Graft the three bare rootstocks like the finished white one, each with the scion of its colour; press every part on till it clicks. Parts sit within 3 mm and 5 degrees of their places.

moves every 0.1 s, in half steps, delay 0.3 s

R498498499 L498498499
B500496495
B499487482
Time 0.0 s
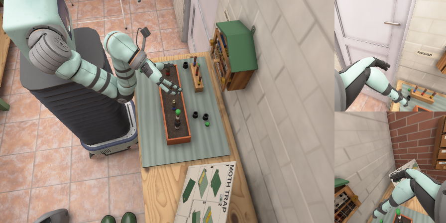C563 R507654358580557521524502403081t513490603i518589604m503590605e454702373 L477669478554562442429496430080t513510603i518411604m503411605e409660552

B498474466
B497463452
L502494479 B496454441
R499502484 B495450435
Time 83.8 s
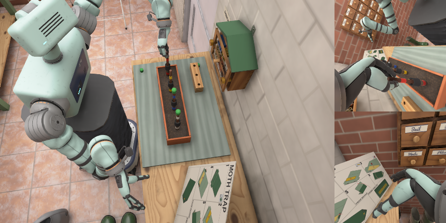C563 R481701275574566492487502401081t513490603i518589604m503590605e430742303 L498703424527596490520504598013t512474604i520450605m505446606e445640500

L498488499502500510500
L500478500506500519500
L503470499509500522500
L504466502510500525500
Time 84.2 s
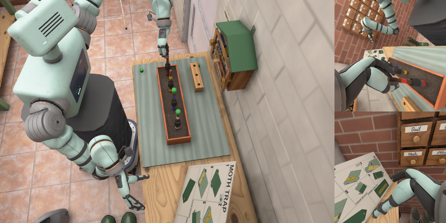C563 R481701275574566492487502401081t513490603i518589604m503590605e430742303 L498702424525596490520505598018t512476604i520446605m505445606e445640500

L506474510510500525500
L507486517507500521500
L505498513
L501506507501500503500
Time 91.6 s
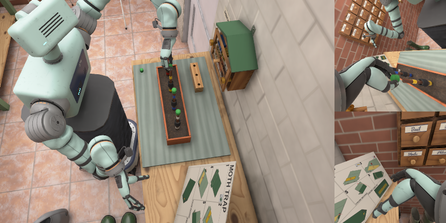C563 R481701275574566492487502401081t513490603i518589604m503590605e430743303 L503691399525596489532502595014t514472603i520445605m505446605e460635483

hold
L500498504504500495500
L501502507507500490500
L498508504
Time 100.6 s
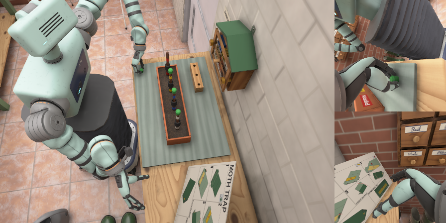C563 R481701275574566492487502401081t513490603i518589604m503590605e430743303 L462755441526596491548496588014t513475605i520449606m506447606e440661511

L498486499
L498468499i499506498m500506498
L507444495
L523420489502498501500
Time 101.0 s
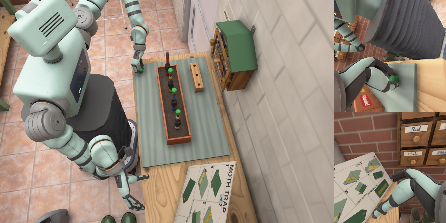C563 R481701275574566492487502401081t513490603i518589604m503590605e430743303 L462755441526596491548496588013t513473604i520449605m505447605e440661511

L537406483501496503500
L549404477501496503500
L554406475501496503500
L552404476499496502500
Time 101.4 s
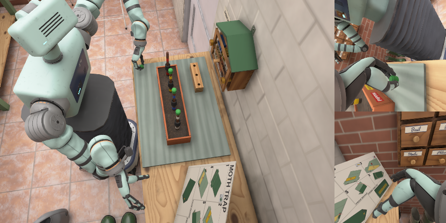C563 R481701275574566492487502401081t513490603i518589604m503590605e430743303 L465744440526596491547495588012t513473604i520449605m505448605e434657512

L544400477499494502500e515470483
L539396479499494502500
L539396479501494503500
L545400475501494503500
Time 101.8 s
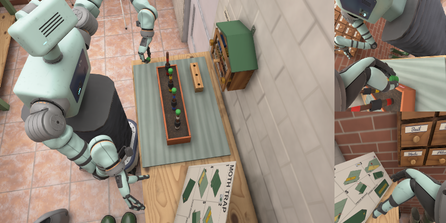C563 R481701275574566492487502401081t513490603i518589604m503590605e430743303 L476723436524597493545495589012t513473604i520449605m505448605e435652511

L557416470501496503500
L569442463501496503500
L561470465499496502500
L540496477
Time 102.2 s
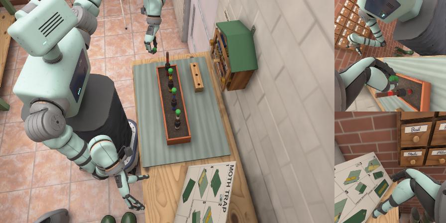C563 R481701275574566492487502401081t513490603i518589604m503590605e430743303 L485701431523597495541496591012t513473604i520449605m505448605e439646506

L519506489500498500500
hold
L497498501499498497500
hold
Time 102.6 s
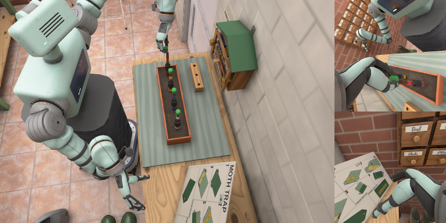C563 R481701275574566492487502401081t513490603i518589604m503590605e430743303 L498694424520598495539496592012t513473604i520449605m505448605e450642498

hold
L500510500498500504500e504498495
L500520500497500505500
L497520501
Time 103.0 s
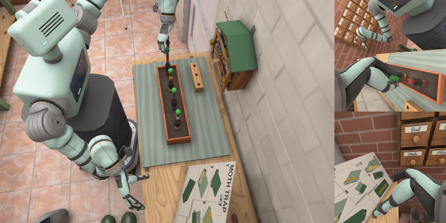C563 R481701275574566492487502401081t513490603i518589604m503590605e430743303 L499695424521598495538496592012t513473604i520449605m505448605e450643498

L496514500
L497506501
L498500499
hold
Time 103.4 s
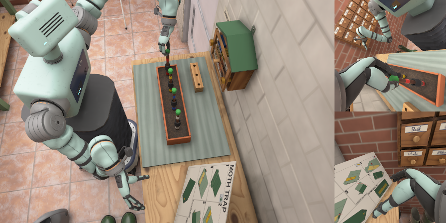C563 R481701275574566492487502401081t513490603i518589604m503590605e430743303 L499698424519598494538498592012t513473604i520449605m505448605e451643498

hold
Lt500492498i500504499m500504498
Lt500497500i500501500m500501500
Lt500501500i500499500m500499500
Lt500501500i500498500m500499500
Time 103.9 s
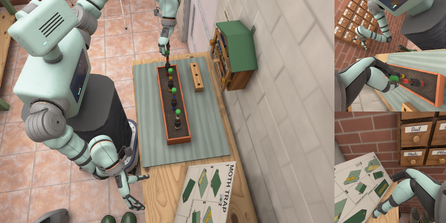C563 R481701275574566492487502401081t513490603i518589604m503590605e430743303 L499699424519598494538498592012t513473604i520449605m505448605e451643498

Lt500502500i500498500m500498500
Lt500502500i500497500m500497500
Lt500505500i500494500m500494500
Lt500504500m500495500
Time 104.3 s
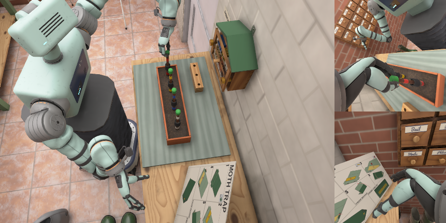C563 R481701275574566492487502401081t513490603i518589604m503590605e430743303 L499699424519598494538498592015t513475605i520448605m505447605e451643498

Li500496500m500497500
Li500498500
L498496499499500502500t500501500
L498490499501500507500
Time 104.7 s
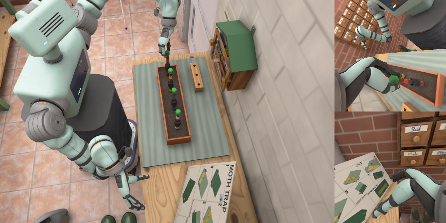C563 R481701275574566492487502401081t513490603i518589604m503590605e430743303 L499700424519598494538498592024t513479605i520443605m505442605e451643498

L500482500505500513500
L502476501506500516500
L503474504506500516500
L507480517506500516500
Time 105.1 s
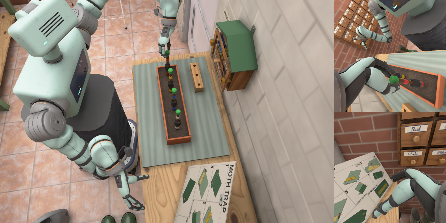C563 R481701275574566492487502401081t513490603i518589604m503590605e430743303 L499699424516598494538499592026t513480604i520441605m506441605e452643497

L512488526506500514500
L508498520503500508500
L500506509501500503500
L499512502
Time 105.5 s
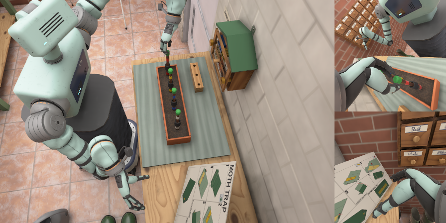C563 R481701275574566492487502401081t513490603i518589604m503590605e430743303 L500694426504600498538500592026t512480604i520441605m506441605e455642494

L498516499
L499520497
L503524499
L504524502i500497501m500497501
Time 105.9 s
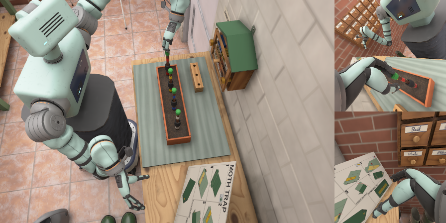C563 R481701275574566492487502401081t513490603i518589604m503590605e430743303 L501695428500600500538500592026t512480604i520442605m505441605e456642493

Li500495502m500495502
Li500494502m500494502
Li501493503m500493503
L503520504m500493503
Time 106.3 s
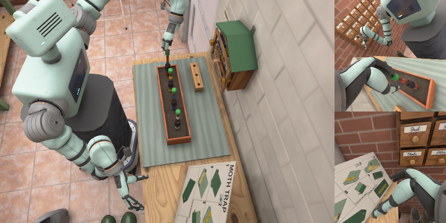C563 R480701275575566492487502401081t513490603i518589604m503590605e430743303 L500696428500600499538501592023t512480604i520445604m505445604e457643493

L503504504i501492503m500492503
L502488505t500502500i501490503m500490503
L496474503503500495500i500491502m500491502
L487464500500500491500i500497500m500497500
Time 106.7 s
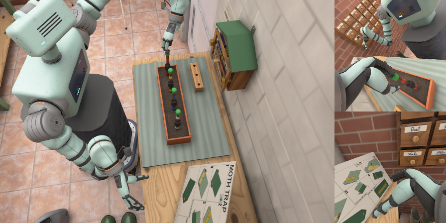C563 R481701275574566492487502401081t513490603i518589604m503590605e430743303 L501696428499600499538502592025t512480604i520443605m505443604e457643493

L478462500500500491500t500504500i499500499m500500499
L474464503498500490500t500502500i500503498m500503498
L473470505499500488500t500505500i500499499m500499499
L473476505499500488500t500502500i500500499m500500499
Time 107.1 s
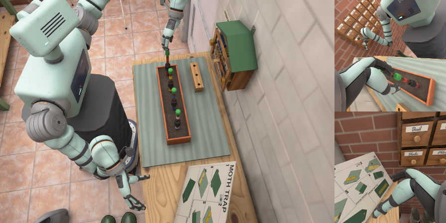C563 R481701275574566492487502401081t513490603i518589604m503590605e430743303 L500691429503600499538500592035t512482604i520435607m505434607e454642494

L469478505498500490500t500506500i500495500m500495500
L462476506498500490500t500503500i500498500m500498500
L459476507498500490500t501506500i500494500m500494500
L457478506498502490500t501502500i500498500m500498500
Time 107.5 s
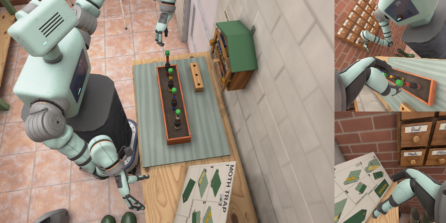C563 R481701275574566492487502401081t513490603i518589604m503590605e430743303 L495685430512599498538497592038t512486604i520435605m505435605e448640498

L453480506498500490500t500506500i500494500m500494500
L452480508499500493500t500502500i500498500m500499500
L456482508499500493500t500506500i500494500m500494500
L464484505499500493500m500496500
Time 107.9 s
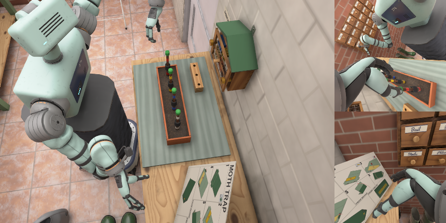C563 R481701275574566492487502401081t513490603i518589604m503590605e430743303 L486680431520598496538495592047t513490605i520431605m505430605e439641504

L479492503
L491496500
hold
hold
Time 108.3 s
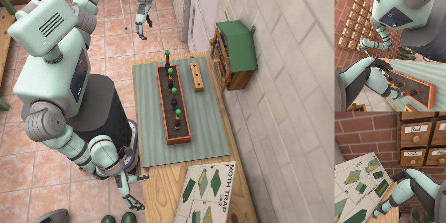C563 R481701275574566492487502401081t513490603i518589604m503590605e430743303 L478677433526597496537494593058t513496605i520425605m505425605e431643509

hold
hold
hold
L496496498
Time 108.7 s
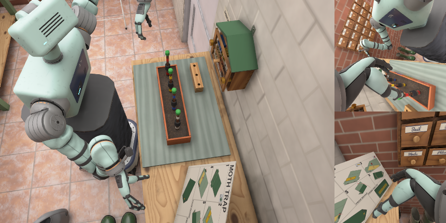C563 R481701275574566492487502401081t513490603i518589604m503590605e430743303 L478677433525597496537494593059t513496605i520424605m505424605e431644509

hold
hold
hold
hold
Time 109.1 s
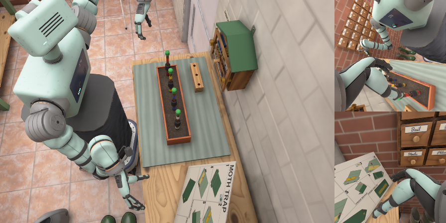C563 R481701275574566492487502401081t513490603i518589604m503590605e430743303 L477677433525597496537494593059t513496605i520424605m505424605e431644509

hold
hold
hold
hold
